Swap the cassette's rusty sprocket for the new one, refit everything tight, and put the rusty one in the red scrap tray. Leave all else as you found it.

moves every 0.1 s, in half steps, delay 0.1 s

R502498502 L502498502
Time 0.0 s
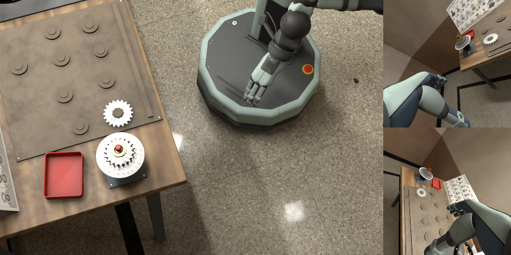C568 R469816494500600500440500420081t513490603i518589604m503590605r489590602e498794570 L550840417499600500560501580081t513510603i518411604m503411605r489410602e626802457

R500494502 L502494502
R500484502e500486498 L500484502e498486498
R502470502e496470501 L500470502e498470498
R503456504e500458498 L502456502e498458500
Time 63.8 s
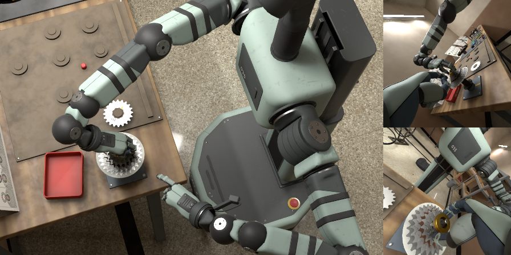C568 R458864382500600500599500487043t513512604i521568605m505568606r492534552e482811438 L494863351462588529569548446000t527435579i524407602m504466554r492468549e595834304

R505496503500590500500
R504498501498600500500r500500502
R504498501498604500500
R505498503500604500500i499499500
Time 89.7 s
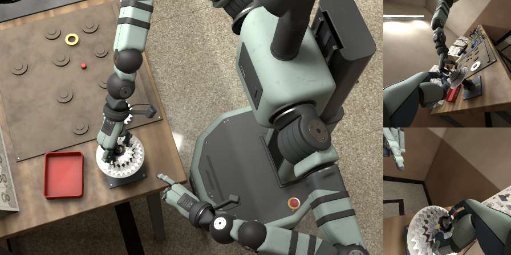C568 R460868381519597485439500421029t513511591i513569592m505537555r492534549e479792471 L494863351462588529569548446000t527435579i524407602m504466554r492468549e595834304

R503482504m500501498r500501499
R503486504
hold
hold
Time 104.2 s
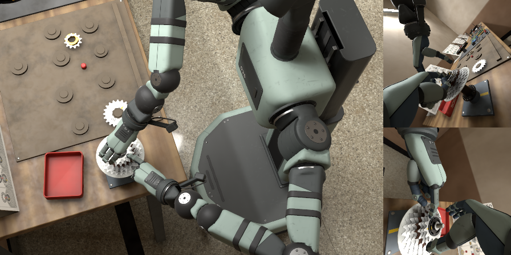C568 R461861381480597513439498421073t513496604i518582605m503582605r489583602e496778453 L473872368462588529570548446000t527435579i524407602m504466554r492468549e565822302

hold
hold
R502498502
hold
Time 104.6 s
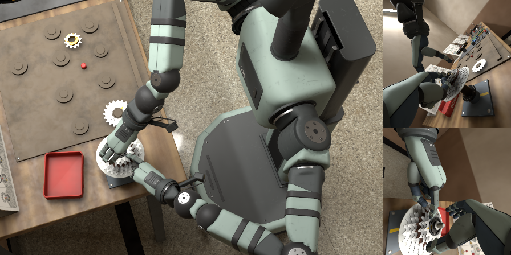C568 R461861381480597514439499421073t513496604i518582605m503582605r489583602e496778453 L473872368462588529569548446000t527435579i524407602m504466554r492468549e564823302

L500504502
L500508502
L502508502
L503508504
L503508504
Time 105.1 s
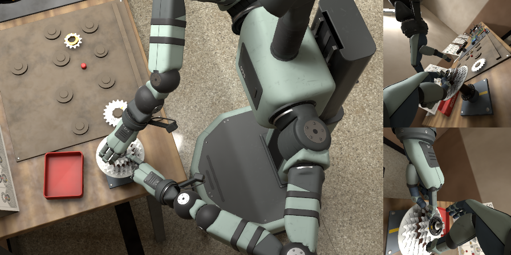C568 R461861381480597514439499421073t513496604i518582605m503582605r489583602e496778453 L473873368462588529569548446000t527435579i524407601m504466554r492468549e564823302

L500510502i500502501
L500512502
L500498502500500500500
Li500505502
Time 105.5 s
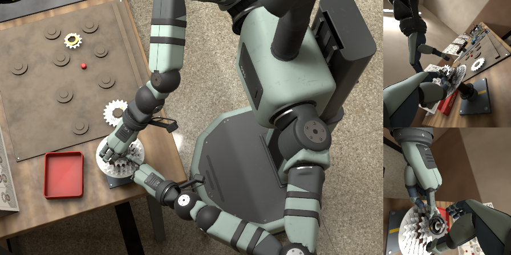C568 R461861381480597514439499421073t513496604i518582605m503582605r489583602e496778453 L473875368461587530569549447000t527435579i524404601m504466554r492468549e564824302

Li500505502
L501500504498500498500
L503500504i499504501
hold
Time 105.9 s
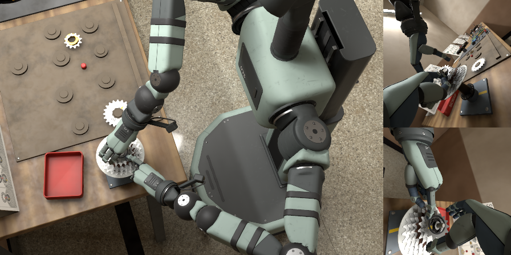C568 R461861381480597514439499421073t513496604i518582605m503582605r489583602e496778453 L473874368461587530569549447000t527435579i525407602m504466554r492468549e564823302

hold
R500514502
R500528502
R503526504
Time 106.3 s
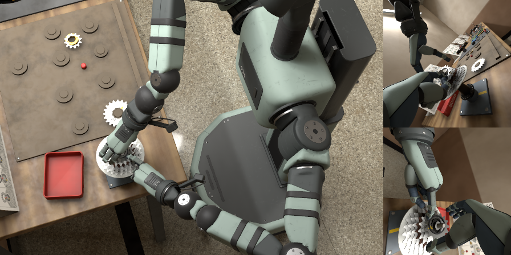C568 R461862381480597513439499421073t513496604i518582605m503582605r489583602e495779452 L473874368461587530569549447000t527435579i524408602m504466554r492468549e564823302

R501516504
R501508504
Li500503502
hold
